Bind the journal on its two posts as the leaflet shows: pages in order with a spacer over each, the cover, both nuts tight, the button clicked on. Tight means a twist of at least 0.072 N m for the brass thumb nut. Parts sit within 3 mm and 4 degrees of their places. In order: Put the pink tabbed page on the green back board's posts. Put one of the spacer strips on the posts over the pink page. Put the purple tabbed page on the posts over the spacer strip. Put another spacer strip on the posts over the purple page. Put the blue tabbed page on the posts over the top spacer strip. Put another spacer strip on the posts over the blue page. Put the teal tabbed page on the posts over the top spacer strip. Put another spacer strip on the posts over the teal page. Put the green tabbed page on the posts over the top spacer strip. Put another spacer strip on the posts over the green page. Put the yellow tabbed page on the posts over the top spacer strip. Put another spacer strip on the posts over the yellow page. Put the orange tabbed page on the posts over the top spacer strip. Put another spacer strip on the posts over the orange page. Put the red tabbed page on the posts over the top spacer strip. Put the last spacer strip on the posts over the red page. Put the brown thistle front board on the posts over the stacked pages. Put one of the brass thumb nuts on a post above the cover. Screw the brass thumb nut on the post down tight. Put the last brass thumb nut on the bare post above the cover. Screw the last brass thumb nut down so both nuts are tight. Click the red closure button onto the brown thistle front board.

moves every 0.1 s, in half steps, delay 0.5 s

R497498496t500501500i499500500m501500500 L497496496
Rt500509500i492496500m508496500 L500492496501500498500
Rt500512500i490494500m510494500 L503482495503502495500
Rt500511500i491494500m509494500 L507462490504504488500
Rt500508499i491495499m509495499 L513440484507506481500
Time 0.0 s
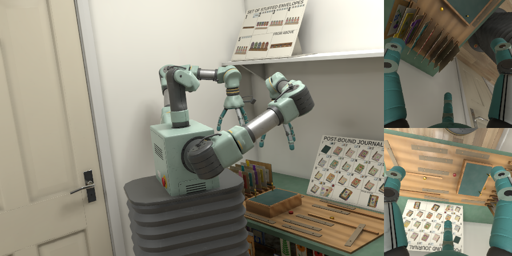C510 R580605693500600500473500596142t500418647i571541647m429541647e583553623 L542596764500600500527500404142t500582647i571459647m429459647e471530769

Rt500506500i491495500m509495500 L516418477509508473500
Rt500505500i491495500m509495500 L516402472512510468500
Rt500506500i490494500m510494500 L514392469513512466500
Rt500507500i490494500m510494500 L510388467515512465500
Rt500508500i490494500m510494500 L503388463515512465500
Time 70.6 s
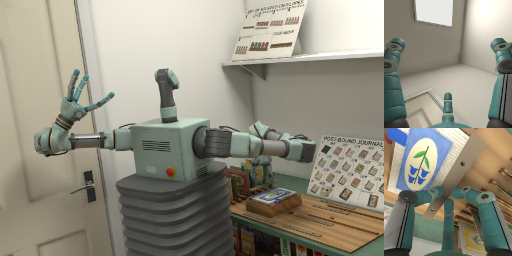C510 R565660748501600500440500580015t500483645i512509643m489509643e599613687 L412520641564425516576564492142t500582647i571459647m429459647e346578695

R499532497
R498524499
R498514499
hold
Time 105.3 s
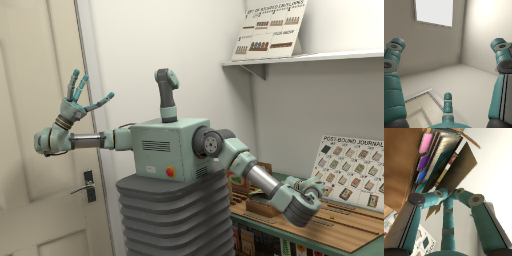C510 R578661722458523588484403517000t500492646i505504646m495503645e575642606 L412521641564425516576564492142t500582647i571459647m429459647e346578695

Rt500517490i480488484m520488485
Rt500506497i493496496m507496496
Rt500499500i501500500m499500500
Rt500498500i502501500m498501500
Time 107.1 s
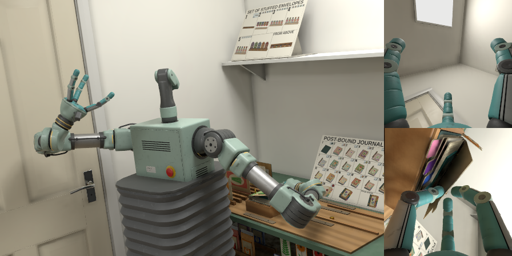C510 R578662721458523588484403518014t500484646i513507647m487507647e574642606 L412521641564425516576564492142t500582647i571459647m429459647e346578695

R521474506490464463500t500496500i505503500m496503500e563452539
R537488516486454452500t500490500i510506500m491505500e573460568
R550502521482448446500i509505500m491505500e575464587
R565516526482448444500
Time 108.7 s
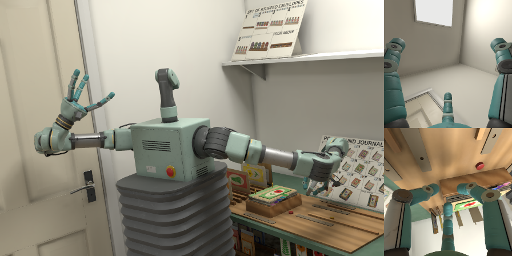C510 R612668724454584530411456488036t500474646i522513647m478513646e604618649 L412520641564425516576564492142t500582647i571459647m429459647e346578695

R521520508497482480500
R507520504
hold
hold
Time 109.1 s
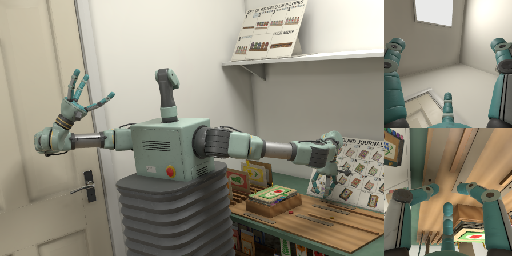C510 R628674729482598507410486459036t500474646i522513647m478513646e605611666 L412520641564425516576564492142t500582647i571459647m429459647e346578695

R498498499
hold
hold
hold
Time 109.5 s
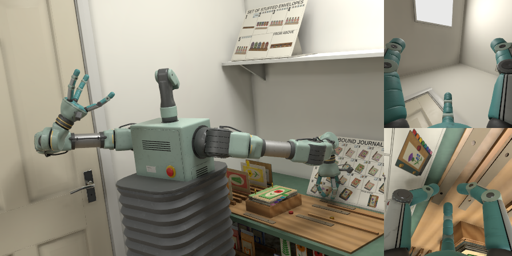C510 R636678732499600500417499444036t500474646i522513647m478513646e604612670 L412520641564425516576564492142t500582647i571459647m429459647e346578695

hold
R496496498
hold
R497496496
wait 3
R496504498
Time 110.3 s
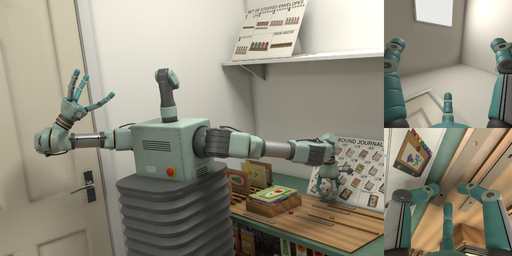C510 R636679732500600500417500444036t500474646i522513647m478513646e604612670 L412520641564425516576564492142t500582647i571459647m429459647e346578695

R495512497
R493520496
R493524496503500499500t500504500i496498500m503498500
R495522497m504498500
R498518499t500504500i496497500m504498500
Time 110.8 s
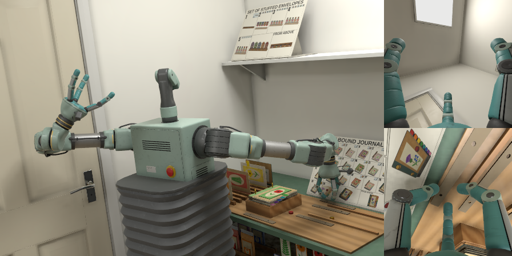C510 R636679732500600500417500444036t500474646i522513647m478513646e604612670 L412520641564425516576564492142t500582647i571459647m429459647e346578695

R498508499500500500500t500501500i498499499m502499499
Rt500505498i494496497m506496497
Rt500507497i490494496m509495496
Rm508495497
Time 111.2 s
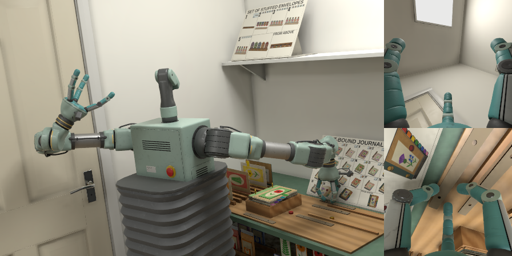C510 R635683731500600500417500444034t500475646i522513647m478513646e603614669 L412520641564425516576564492142t500582647i571459647m429459647e346578695

hold
hold
hold
R500500500
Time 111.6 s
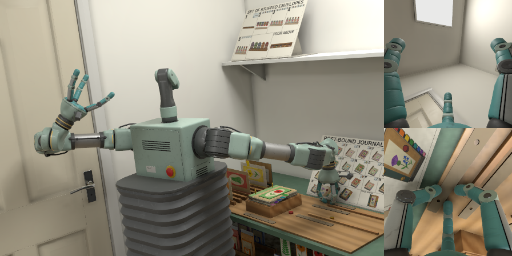C510 R635685731500600501417501444026t500479646i518511646m482511646e603615669 L412520641564425516576564492142t500582647i571459647m429459647e346578695

R500498500
R500492500
R498482499
R498460499500502500500
R498436499500506500500
R496408500500518500500
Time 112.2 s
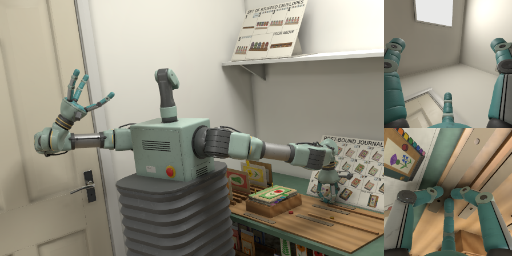C510 R635685731500600501417501444014t500482645i510509644m489509644e603615669 L412521641564425516576564492142t500582647i571459647m429459647e346578695

R487396503500532500500
R467406508500552500500
R441430515499566502500
R409458524499576502500e498508504
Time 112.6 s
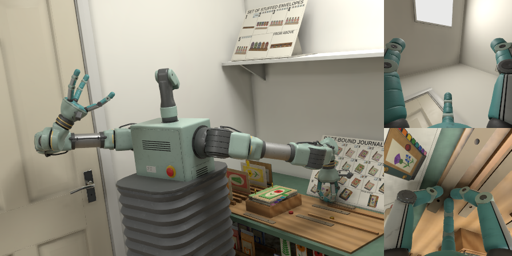C510 R635683731500600501417500444013t500482645i510508644m489508644e604614669 L412520641564425516576564492142t500582647i571459647m429459647e346578695

R385474531499580502500e493524510
R367484536499582502500e492524521
R362486537499584502500e491516531
R360486537497584501500e491506540
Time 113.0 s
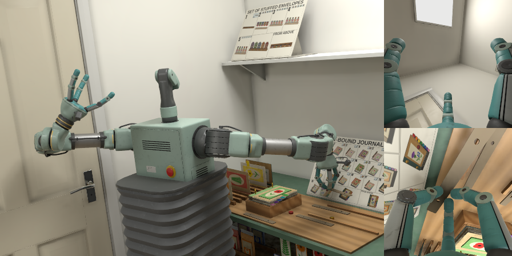C510 R633667732500600501409501459013t500482645i510508644m489508643e606606667 L412520641564425516576564492142t500582647i571459647m429459647e346578695

R360484537497584501500e488504550
R363486536499582502500e484504557
R370486535500578500500e483502561
R392488528500566500500e484498554
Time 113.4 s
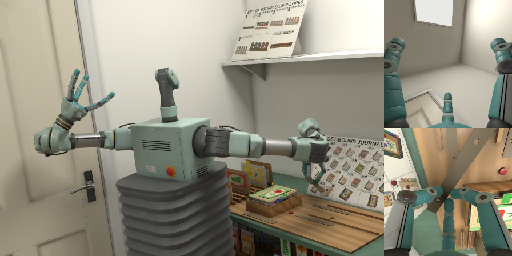C510 R615661737500600501400500505013t500482645i510508644m489508643e605609668 L412520641564425516576564492142t500582647i571459647m429459647e346578695

R415492522500552500500e485496546
R447500511501532503500e489500530
R472510506501518503500
hold
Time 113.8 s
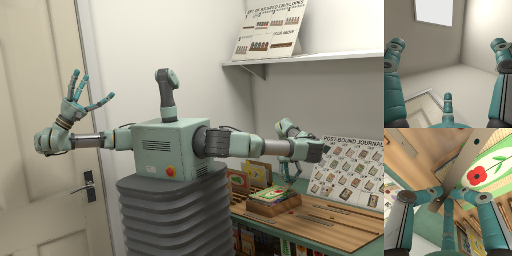C510 R591659744500600500415500553013t500482645i510508644m489508643e603610676 L412521641564425516576564492142t500582647i571459647m429459647e346578695

R496506498
hold
hold
hold
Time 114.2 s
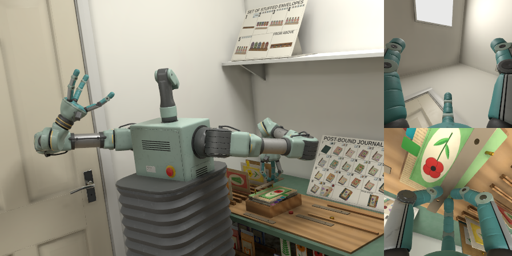C510 R575658748501600500438501578013t500482645i510508644m489508643e600609684 L412520642564425516576564492142t500582647i571459647m429459647e346578695

R496498503
R494498508
R486500518
R483500525
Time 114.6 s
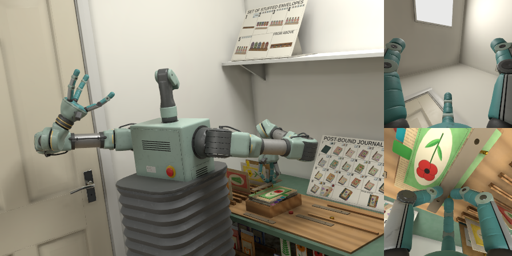C510 R574660749500600500440500580013t500482645i510508644m489508643e600611685 L412520641564425516576564492142t500582647i571459647m429459647e346578695

R483502525
R486502518501500498500
R492504507
R497508501
R499516497e500500500
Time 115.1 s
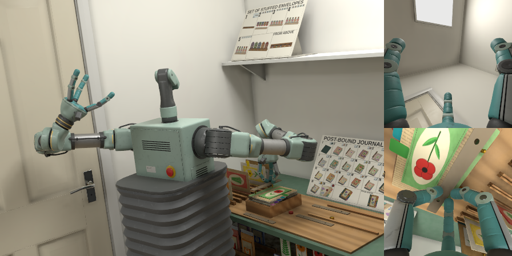C510 R573660750500600500440500580013t500482645i510508644m489508643e599611686 L412520641564425516576564492142t500582647i571459647m429459647e346578695

R501524498e501500498
R500526500
R500522500
R498512499
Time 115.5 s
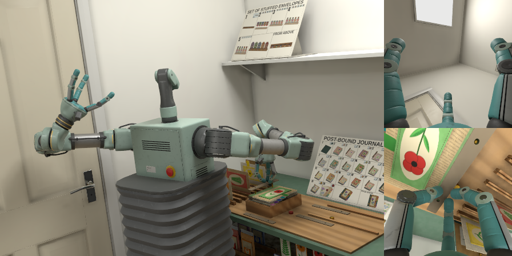C510 R570661754500600500440500580013t500482645i510508644m489508643e598611690 L412520642564425516576564492142t500582647i571459647m429459647e346578695

R499504497
hold
hold
hold
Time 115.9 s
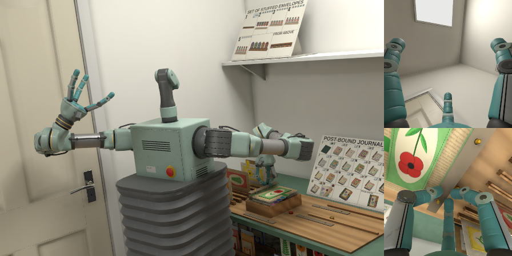C510 R570665754500600500440500580013t500482645i510508644m489508643e598612690 L412520641564425516576564492142t500582647i571459647m429459647e346578695

hold
hold
R499498497
hold
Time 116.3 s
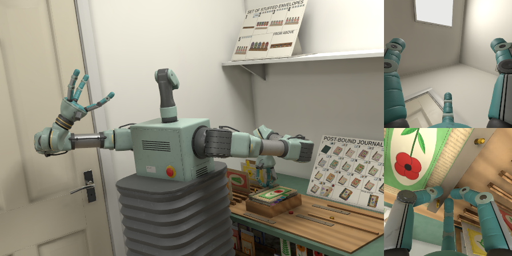C510 R570666754500600500440500580013t500482645i510508644m489508643e597613690 L412520642564425516576564492142t500582647i571459647m429459647e346578695

hold
Ri500498499m500498499
Rt500501500i504500501m496500501
Rt500496501i509503502m492503502
Rt500495501i510504503m491504503
Ri508504503
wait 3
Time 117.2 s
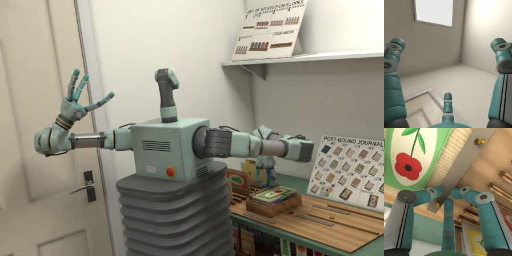C510 R570667754500600500440500580015t500482645i511508644m488508644e597613689 L412520642564425516576564492142t500582647i571459647m429459647e346578695

R499490497
R499474497
R499452497500498500500
R498432499500494500500
R498414504503482499500t500504500i496497499m503498500
R498400508504464497500
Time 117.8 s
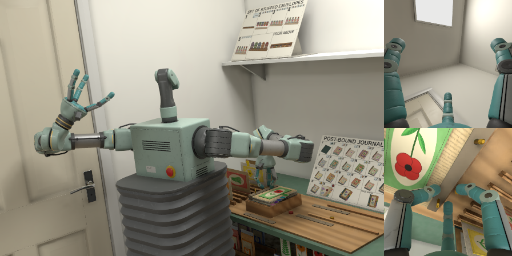C510 R570667754500600500440500580031t500477646i520512647m480512646e597613689 L412520642564425516576564492142t500582647i571459647m429459647e346578695

R496406525505444498500t500499500i498499499m500499500
R492432550508424497500t500503499i494497498m505497498
R488466581510410498500t500501500i499500500m501499500
R486490607513404497500t500503499i497498499m503498499
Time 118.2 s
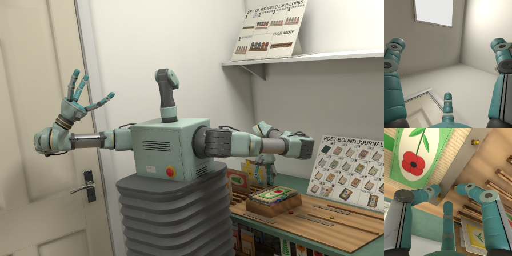C510 R570662754500600500440500580031t500477646i520512647m480512646e598609690 L412520642564425516576564492142t500582647i571459647m429459647e346578695

R485502627513402497500t500505498i495497497m506497497
R485508636513400496500t500506497i492495496m508496496
R484508638513402496500t500505498
R483508635513404496500t500496502i505503503m495503503
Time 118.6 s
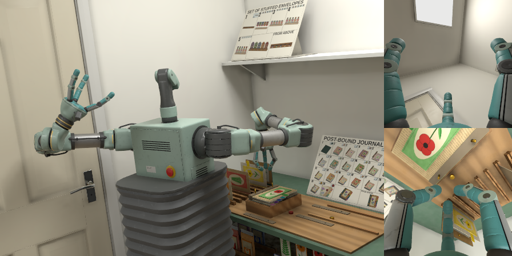C510 R570646757501600503423499563025t500479646i517510646m482510646e599596693 L412520641564425516576564492142t500582647i571459647m429459647e346578695

R485506618513414497500t500497502i504502502m497502502
R487504597511430496500t500495503i507504504m493504504
R491508565508452497500
R497516537505472498500
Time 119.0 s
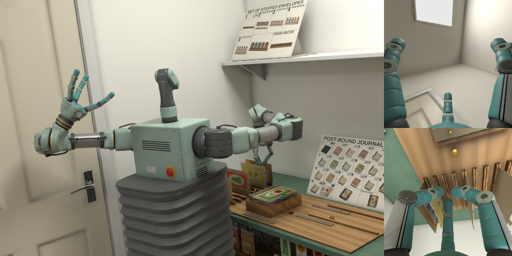C510 R568644779498599510400498503012t500485644i511507643m489507643e591592707 L412520642564425516576564492142t500582647i571459647m429459647e346578695

R500518513
hold
hold
hold
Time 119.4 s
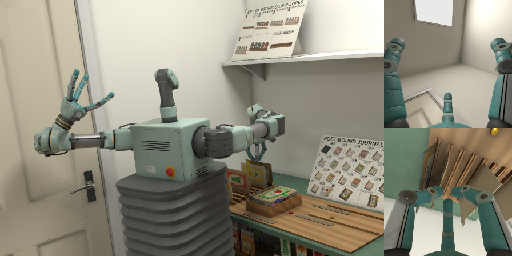C510 R565646801493599514413500451016t500482646i513508645m487508645e576590723 L411520642564425516576564492142t500582647i571459647m429459647e346578695

hold
R500504500
R500512500t500504500i496498500m504498500
R499524502502498501500t500505500m504497500
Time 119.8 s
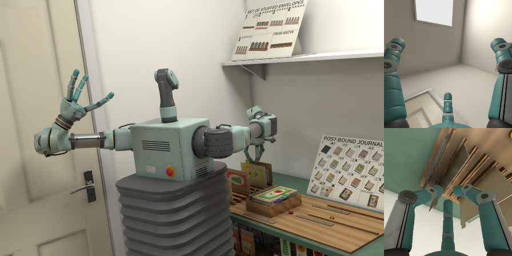C510 R564649806492599515420502440022t500481647i516509647m484510647e571592727 L411521642564425516577564492142t500582647i571459647m429459647e346578695

R497532501t500505500i495497500m505497500
R496530503t500505500i495497500m505497500
R497524501t500505500i495497500m505497500
R500510500501500498500t500505500i495497500m505497500
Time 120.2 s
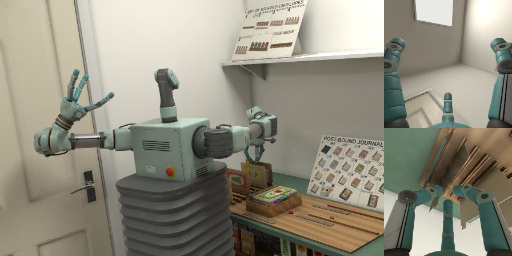C510 R564649806492599515420502441022t500481647i516509647m483510647e571592727 L411520642564425516577564492142t500582647i571459647m429459647e346578695

Rt500505500i495497500m505497500
Rt500500499i495497500m505497500
Rt500505497i494496496m507496496
Rt500514491i484490487m517490487
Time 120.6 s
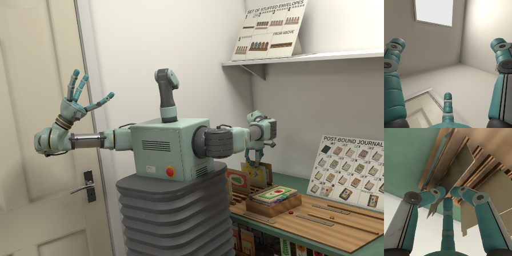C510 R564655807491598515420502440009t500487647i510506647m489506647e570595728 L412520642564425516576564492142t500582647i571459647m429459647e346578695

Rt500523486i475485477m526485477
Rt500523486i474485477m526485477
hold
hold
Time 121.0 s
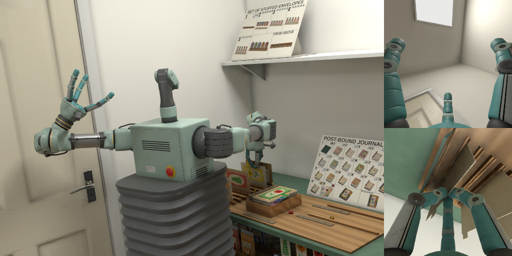C510 R564656807492598516420503440002t500490647i507504648m492505648e569596728 L411521642564425516577564492142t500582647i571459647m429459647e346578695

R499488497
R499472497
R503452495504500502500
R509436487506500505500
R519426472514500512500
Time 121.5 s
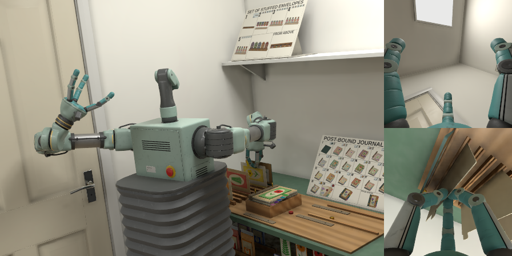C510 R564656807492598516420503440000t500492646i505503645m495503646e569596728 L411520642564425516576564492142t500582647i571459647m429459647e346578695

R532418455522500518500
R544408439531500523500e605506394
R552398428537500528500
R556390421540500532500
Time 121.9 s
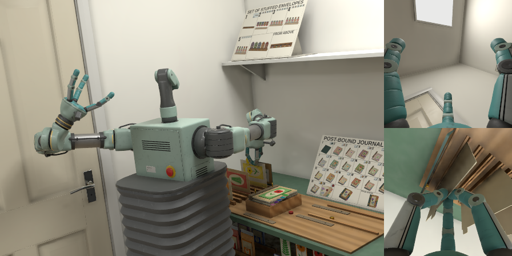C510 R564653807492598516420503440000t500492646i505503645m495503646e570594728 L411520642564425516576564492142t500582647i571459647m429459647e346578695

R559390420541502534500
R552404416536506539500
R543428412529512544500
R529468403518522552500
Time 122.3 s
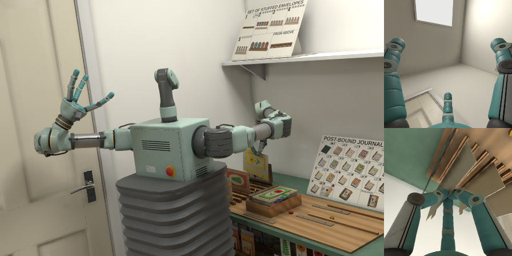C510 R569637800482594530420503440000t500492646i505503645m495503646e584591716 L412520642564425516576564492142t500582647i571459647m429459647e346578695

R516508394504534563500
R505542384493542571500
R496560379485546578500
R494568376482548579500
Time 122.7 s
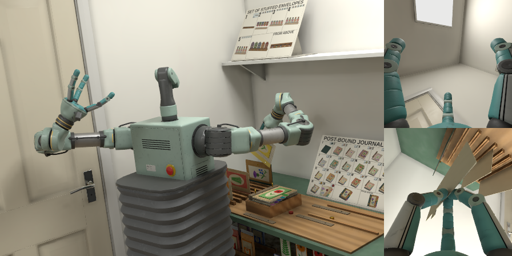C510 R578620789467580550418502442000t500492646i505503645m495503646e599595693 L412521641564425516576564492142t500582647i571459647m429459647e346577695

R491572377482550580500
R491572377480548579500
R489572380480548579500
R490568383481546578500e456502330
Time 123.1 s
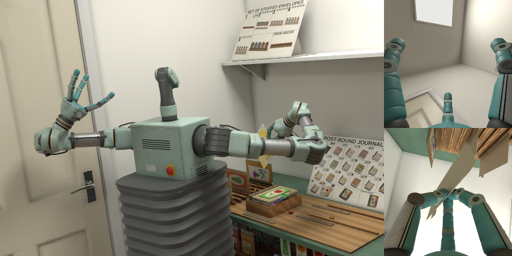C510 R581620768451560563413470461000t500492646i505503645m495503646e604609670 L412520641564425516576564492142t500582647i571459647m429459647e346577695

R489568385482546576500e460462336
R491562394483542568500e466440359
R493552413487536556500e465450397
R494546441491526540500
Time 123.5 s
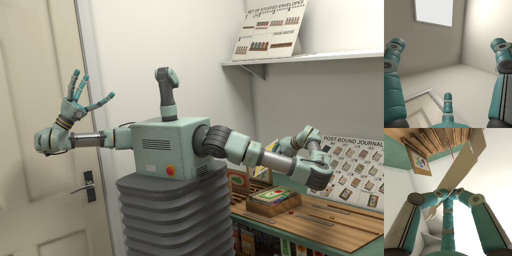C510 R580632747447542574431428491000t500492646i505503645m495503646e600625641 L412520641564425516576564492142t500582647i571459647m429459647e346577695

R496550469494514524500
R497548487498506513500
R498532499
hold
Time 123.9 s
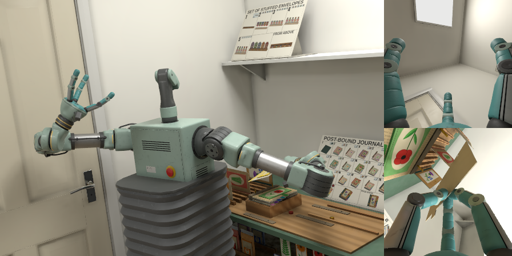C510 R578643727453528584470406515000t500492646i505503645m495503646e592621612 L412520641564425516576564492142t500582647i571459647m429459647e346578695

hold
hold
hold
hold
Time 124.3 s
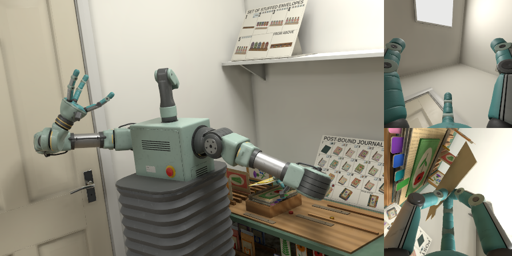C510 R578652721457524587486403519000t500492646i505503645m495503646e587620604 L412521641564425516576564492142t500582647i571459647m429459647e346578695

R498498504
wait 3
R501504503
R500508504
R500514504501500498500
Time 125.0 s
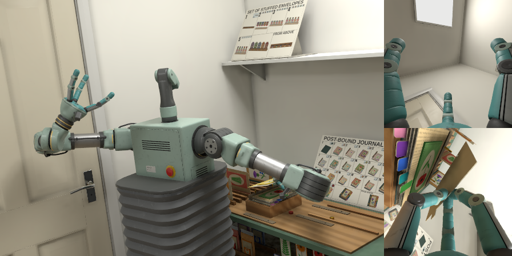C510 R578652721457524587486403519000t500492646i505503645m495503646e587621604 L412521641564425516576564492142t500582647i571459647m429459647e346578695

R500516504
R499518502503500499500
R499516502
R499516502
R499516502
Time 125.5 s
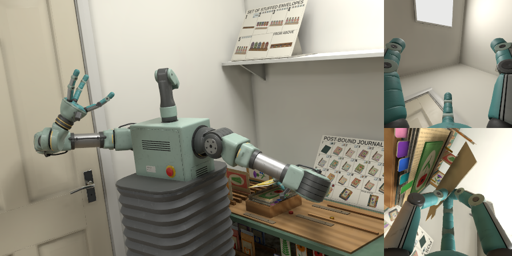C510 R578653721457524587486403519000t500492646i505503645m495503646e587622604 L412521641564425516576564492142t500582647i571459647m429459647e346578695

R499520502
R499522502
R498516504
R498508504
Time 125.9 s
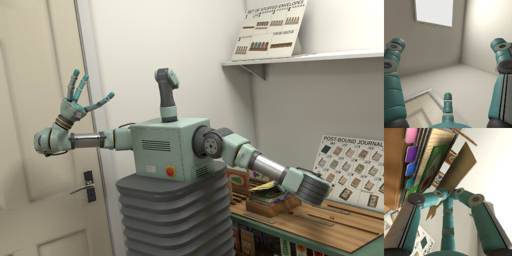C510 R578656722457523587485403518000t500492646i505503645m495503646e586625605 L412521641564425516576564492142t500582647i571459647m429459647e346578695

hold
hold
hold
hold
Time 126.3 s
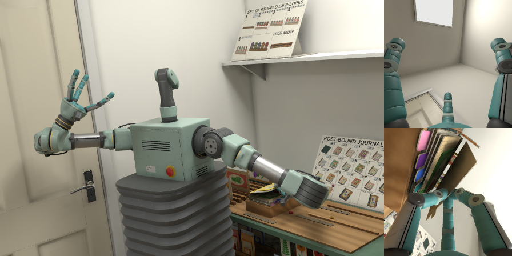C510 R578660722457523588485403518000t500492646i505503645m495503646e585628606 L412521641564425516576564492142t500582647i571459647m429459647e346578695

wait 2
Rt500518489i478487482m522487482
Rt500508496i490494494m510494494
Rt500499500i501500500m499500500
Rt500498500i501501500m499501500
Rt500497500i502501500m498501500
Rt500497499i503502499m497501499
Rt500495500i505503500m495503500
Ri505502500m495503500
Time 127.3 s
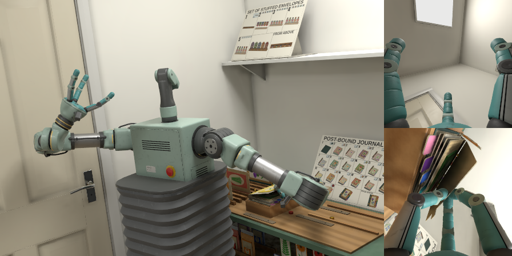C510 R578661722457523588485403518000t500491646i506504646m494504646e584629606 L412521641564425516576564492142t500582647i571459647m429459647e346578695

Ri504502501
R498498499
R501498498
R505498494
